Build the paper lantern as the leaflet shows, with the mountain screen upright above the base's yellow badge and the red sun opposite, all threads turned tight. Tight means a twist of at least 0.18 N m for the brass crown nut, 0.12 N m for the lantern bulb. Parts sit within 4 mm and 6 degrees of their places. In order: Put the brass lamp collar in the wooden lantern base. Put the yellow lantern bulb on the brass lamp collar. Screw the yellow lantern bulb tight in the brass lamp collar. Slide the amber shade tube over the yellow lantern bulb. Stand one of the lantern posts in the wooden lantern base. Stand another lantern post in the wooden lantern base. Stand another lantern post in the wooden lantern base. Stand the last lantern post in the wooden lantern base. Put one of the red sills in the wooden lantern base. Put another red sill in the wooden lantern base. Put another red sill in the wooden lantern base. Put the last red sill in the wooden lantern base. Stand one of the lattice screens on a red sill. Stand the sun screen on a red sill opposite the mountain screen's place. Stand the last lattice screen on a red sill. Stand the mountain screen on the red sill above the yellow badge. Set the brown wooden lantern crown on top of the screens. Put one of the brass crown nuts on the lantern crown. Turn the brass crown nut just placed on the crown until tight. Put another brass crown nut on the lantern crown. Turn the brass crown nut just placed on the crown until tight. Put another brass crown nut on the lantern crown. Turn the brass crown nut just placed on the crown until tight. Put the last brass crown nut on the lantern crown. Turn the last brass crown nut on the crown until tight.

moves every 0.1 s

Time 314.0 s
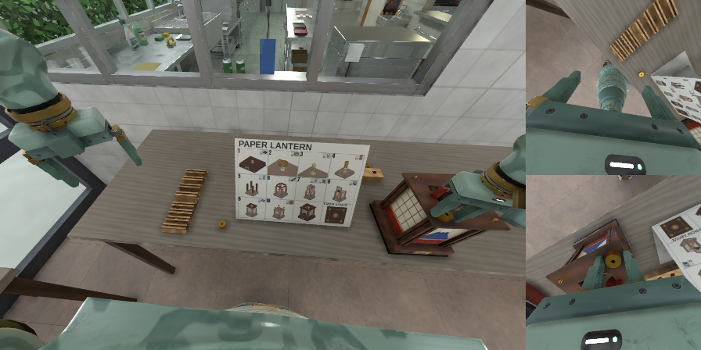C550 R610602298499600502404499529036e638543230 L414576309500600500586500550110e365533257

R500499500
hold
hold
R500499500500504500500
R500499500500522500500
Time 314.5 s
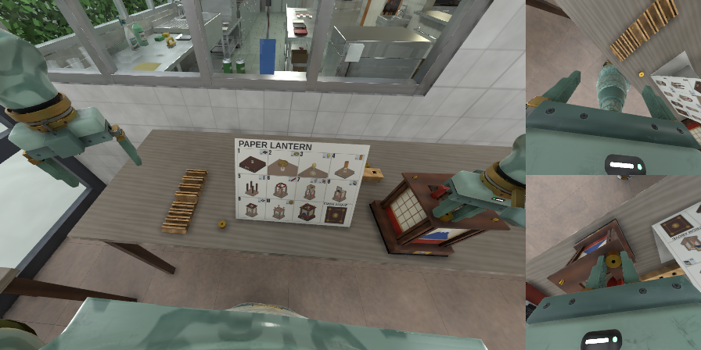C550 R610602298499600502407499536026e638543230 L414576309500600500586500550110e365533257

R500500500500541501500
R500500499500549501500
R499500499500551501500
R499500500501552502500
R499500500501552502500
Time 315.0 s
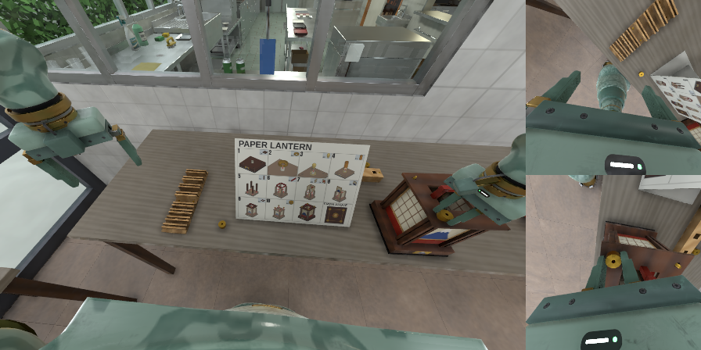C550 R610602298500600502474498597026e638544230 L414576309500600500586500550110e365533257

R500500500501551502500
R500500500501551501500
R500500500501552501500
R500500500501552501500
R500500500501551502500
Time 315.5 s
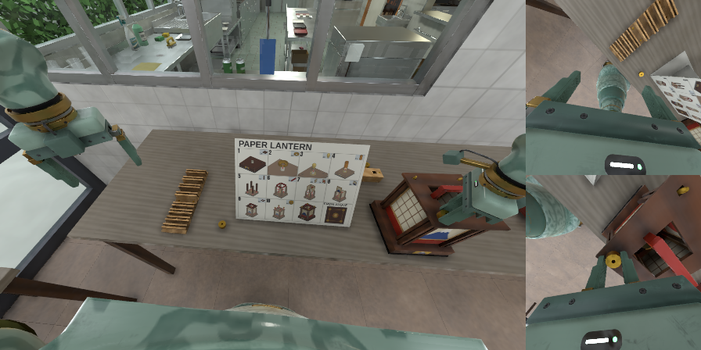C550 R610602298500600502565499576026e638544230 L414576309500600500586500550110e365533257

R500500500500551502500
R500500500500551501500
R499500500500552501500
R499500500500552501500
R500500499500552502500
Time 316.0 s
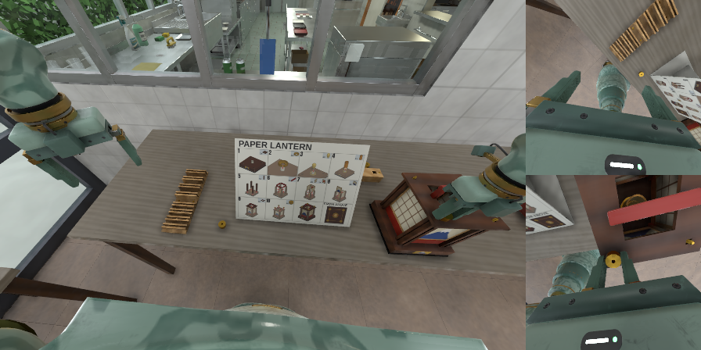C550 R610602298500600502599500488026e638545230 L414576309500600500586500550110e365533257

R500500499500552502500
R499500500500551501500
R499500500500551501500
R499500500501551502500
R500500500501552502500
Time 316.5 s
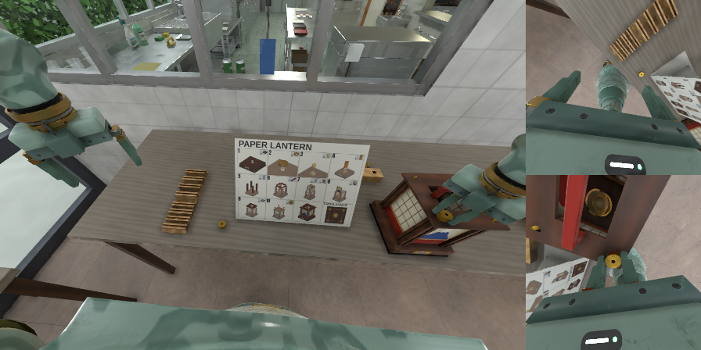C550 R610602298500600502546501411026e638545230 L414576309500600500586500550110e365533257

R500500500501552502500
R499500500501551502500
R499500500500551501500
R500500500500551501500
R500500500501552502500
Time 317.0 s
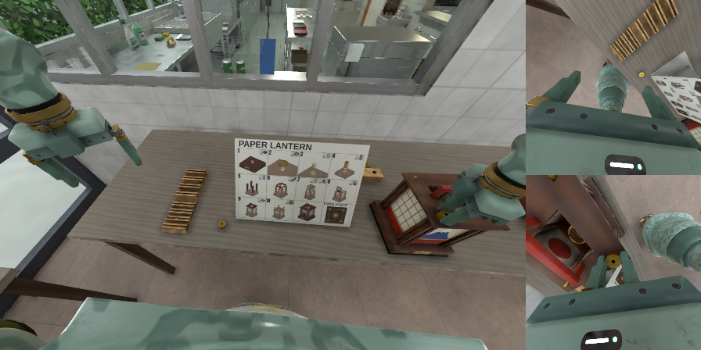C550 R610602298500600502452501412026e638545230 L414576309500600500586500550110e365533257

R500500500501552502500e501496499
R500500500500551501500
R500500500500552501500
R500500500500548501500
R500500499500530501500
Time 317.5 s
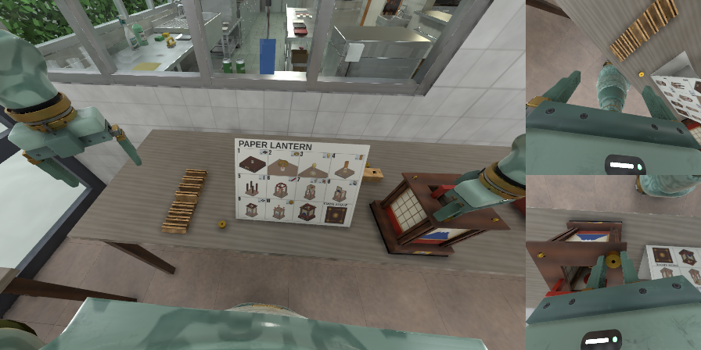C550 R610602298500600502401501484026e638545230 L414576309500600500586500550110e365533257

R499500499500511501500
hold
hold
R500500500500478500510
R500500500500456500509
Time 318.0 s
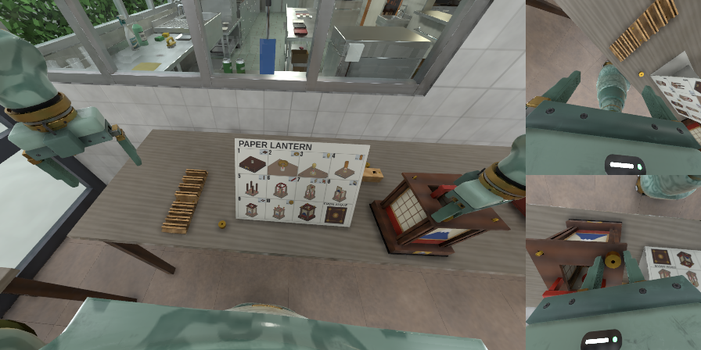C550 R610602298500600502406500467036e638545230 L414576309500600500586500550110e365533257

R500499500500449499500
R500499500500449499500
R500500500500448499500
R500500500500448499500
R500499499500448499500
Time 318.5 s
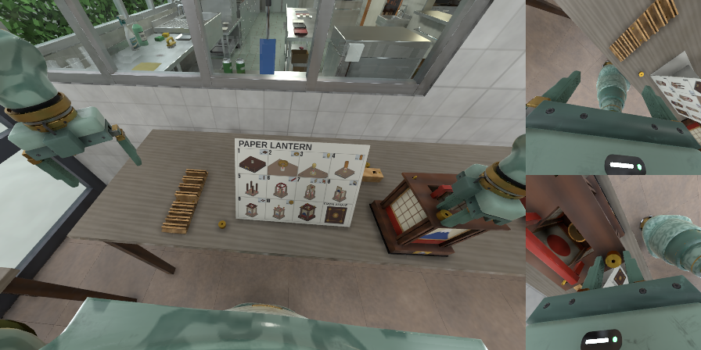C550 R610602298499600502475502403035e638545230 L414576309500600500586500550110e365533257

R500499499500448499500
R500500500500449498500
R500500500500449498500
R500499500500449499500
R500499499500449499500
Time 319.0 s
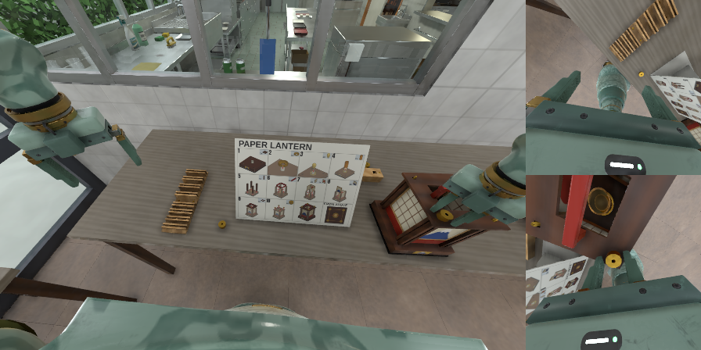C550 R610602298500600502558502419035e638545230 L414576309500600500586500550110e365533257

R500500499500448499500
R500500500500448499500
R500499500500449499500
R500499500500449499500
R500499500500449499500
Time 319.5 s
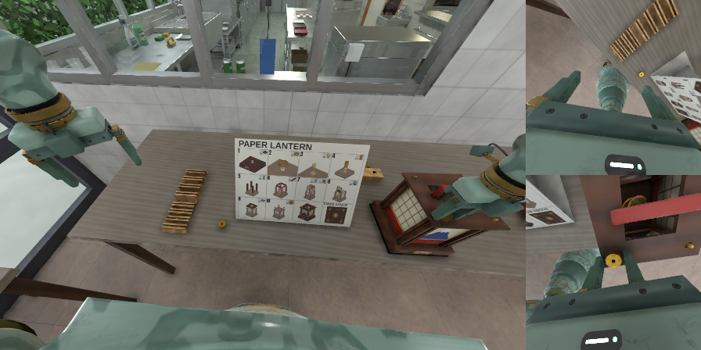C550 R610602298500600502599500513035e638544230 L414576309500600500586500550110e365533257

R500500500500448499500
R500500499500448499500
R500500499500448499500
R500500500500449499500
R500499500500449499500
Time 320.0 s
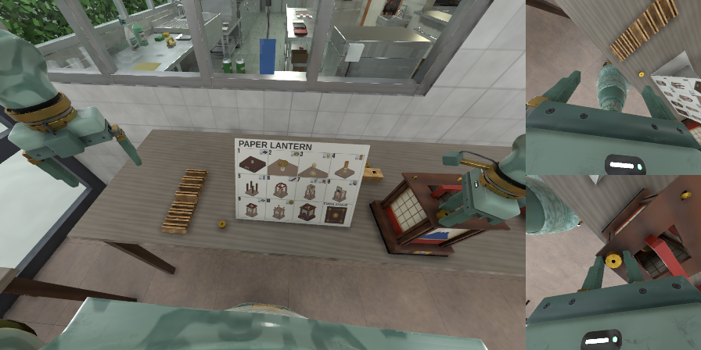C550 R610602298500600502553499585035e638544230 L414576309500600500586500550110e365533257

R500499500500448499500
R500500499500449499500
R500500500500449499500
R500499500500449499500
R500499500500448499500
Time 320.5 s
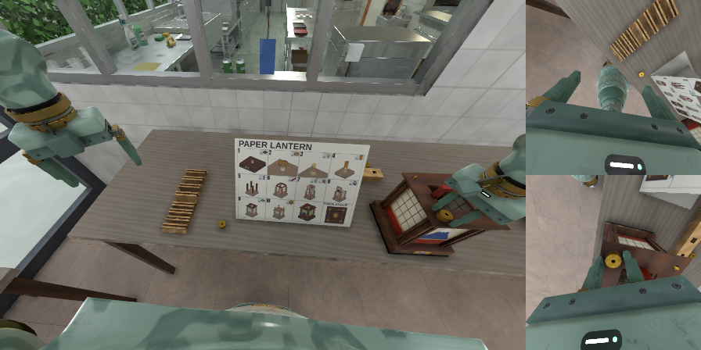C550 R610602298499600502451498587035e638544230 L414576309500600500586500550110e365533257

R500500500500448499500
R500500500500449499500
R500500499500452499500
R500500499500470499500
hold
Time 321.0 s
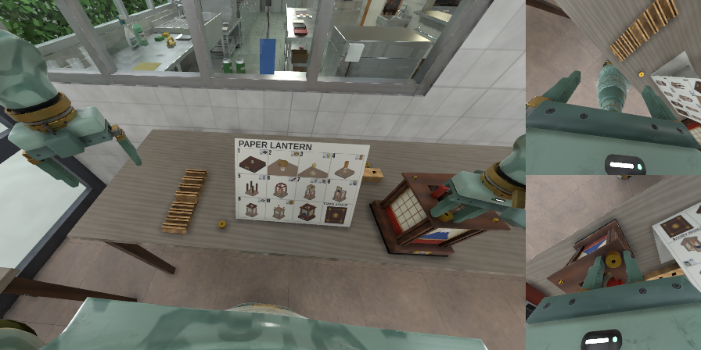C550 R610602298499600502405499531035e638544229 L414576309500600500586500550110e365533257

hold
hold
R500499500500500500482
hold
hold
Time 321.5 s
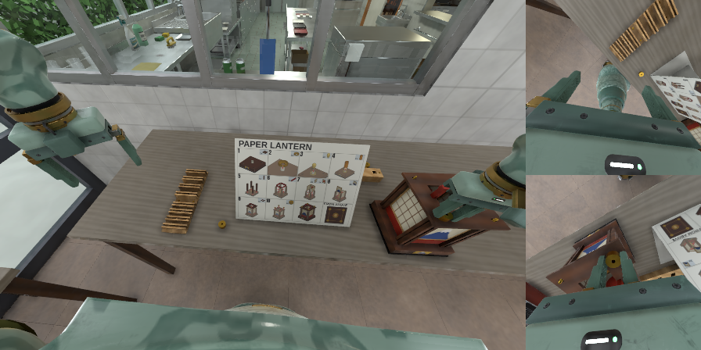C550 R610602298499600502404499529025e638544230 L414576309500600500586500550110e365533257

R499500499
R499500499500512500492
R500500499500533501500
R500500500500547501500
R500500500500550502500
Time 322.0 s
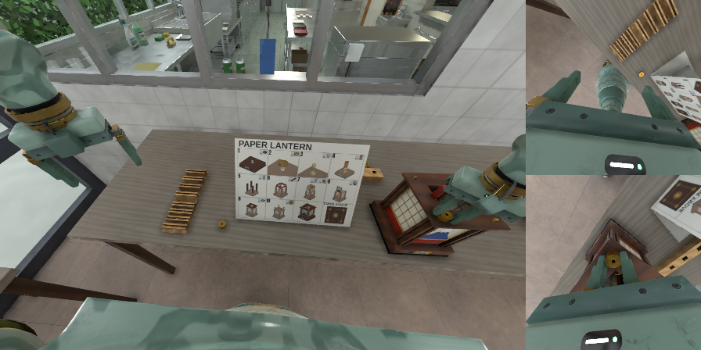C550 R610602298500600502432499573025e638544230 L414576309500600500586500550110e365533257

R499500500500551502500
R499500500500552502500
R499500500501552502500
R500500500501552501500
R500500500501551501500
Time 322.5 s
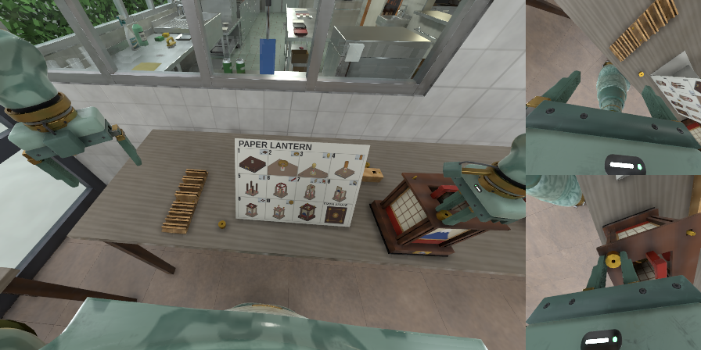C550 R610602298500600502522498597025e638545230 L414576309500600500586500550110e365533257

R500500500501551502500
R500500500501552502500
R500500500500552501500
R499500500500551501500
R499500499500551502500
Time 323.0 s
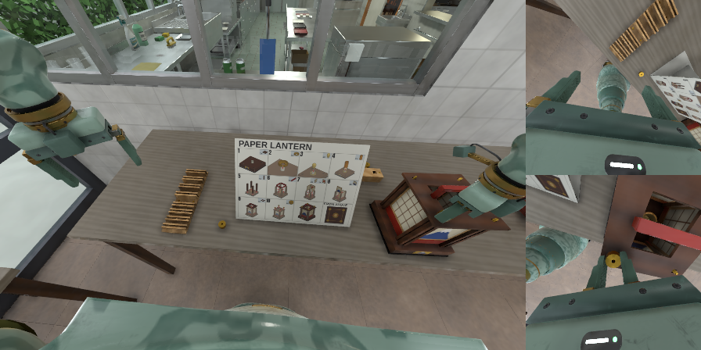C550 R610602298500600502593499536025e638545230 L414576309500600500586500550110e365533257

R499500499500552502500
R500500499500552502500
R499500500500552502500
R499500500500551501500
R499500500500551501500
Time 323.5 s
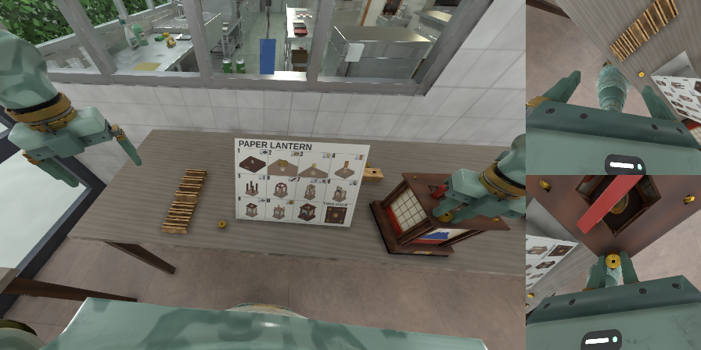C550 R610602298501600502582500443025e638546230 L414576309500600500586500550110e365533257

R499500500501552502500
R499500500501552502500
R499500500501551502500
R499500500501551502500
R500500500501552502500
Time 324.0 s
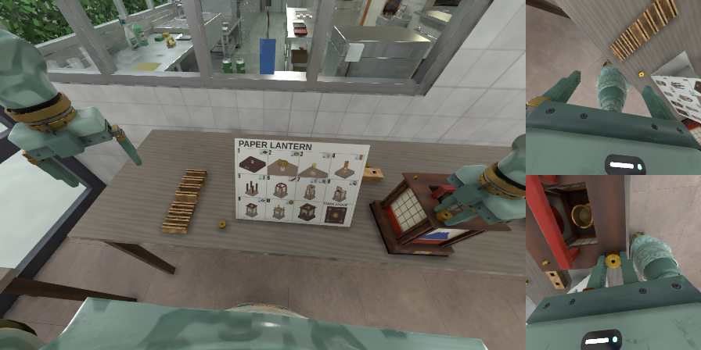C550 R610602298500600502508502400025e638546230 L414576309500600500586500550110e365533257

R500500500500496500500
hold
hold
hold
hold
R500500500501521500500
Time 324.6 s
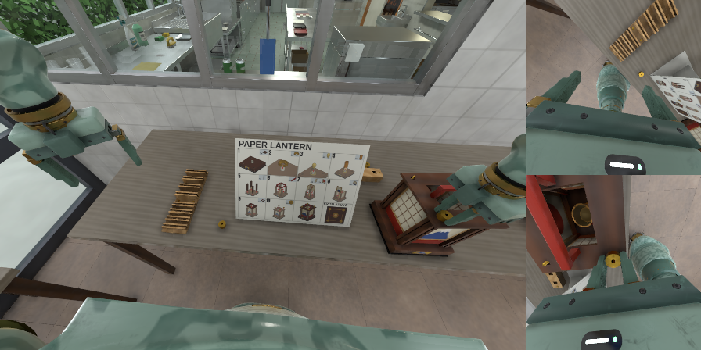C550 R610602298500600501511501401025e638546230 L414576309500600500586500550110e365533257

R500500500501545500500
R500500500501554501500
R500499500501556502500
R500499499500556501500
R500500500500552501500
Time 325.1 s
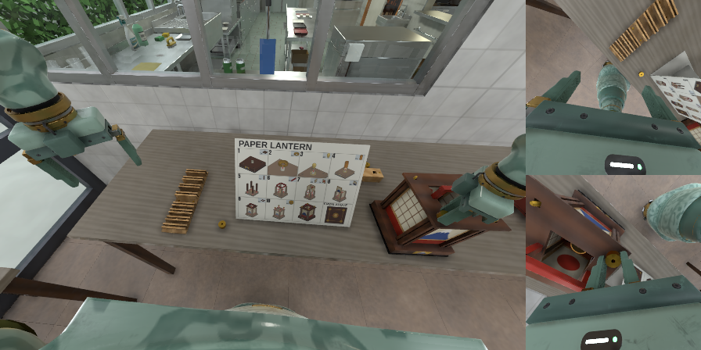C550 R610602297500600501427501432025e638547230 L414576309500600500586500550110e365533257

R500500500501533501500
hold
hold
hold
R500500500500501499520 L500500500500500500460
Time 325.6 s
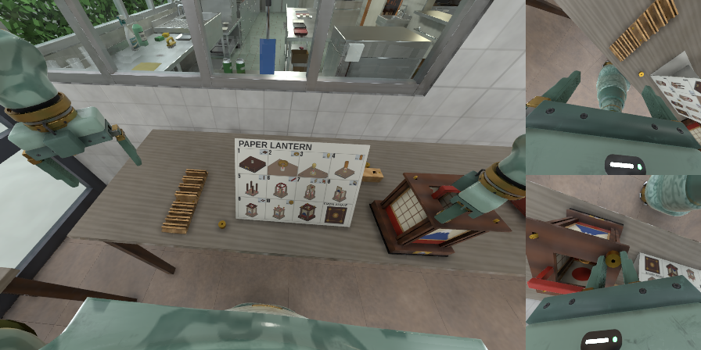C550 R610602297500600502411501455026e638547229 L414576309500600500586500550110e365533257

L500500500500500500460
R500500500500501500500 L500499499500500500460
R500499499 L500499499500500500476
hold
hold
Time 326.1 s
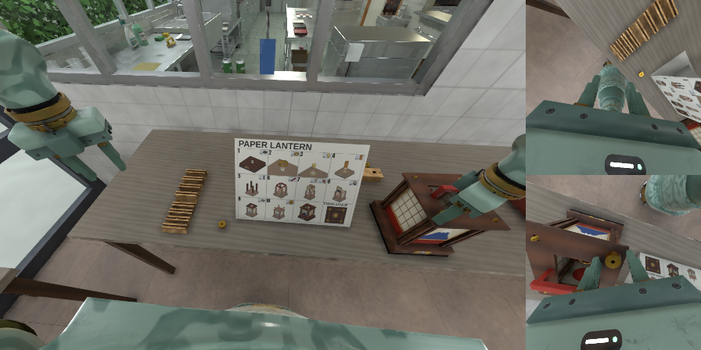C550 R610602297500600502410501456046e638547230 L414576309500600500586500550046e365533257

R499494500 L504505500500498500500
R498485500 L511514501500495500500
R494475499 L520525502500491500500
R487467499 L527534502500488500500
R480464498499500500500 L531539502500486500500
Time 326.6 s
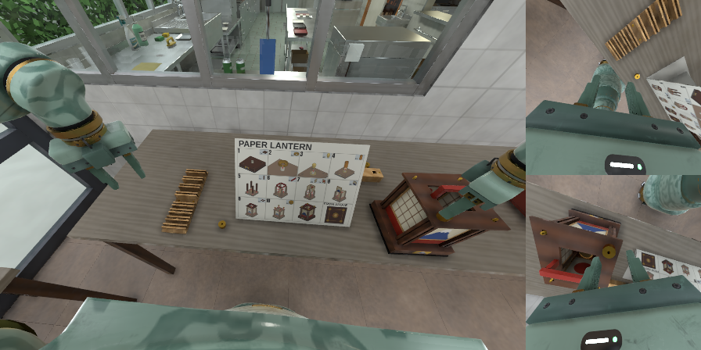C550 R607592297500600502410501456046e638547231 L422586310500600500579501561046e368534263

R475464498 L533541503501485500500
R475469498 L534542503501484500500
R480476498499500500500 L534542503501484499500
R488485498 L534542503501484499500
R494493499 L535543503500484500500
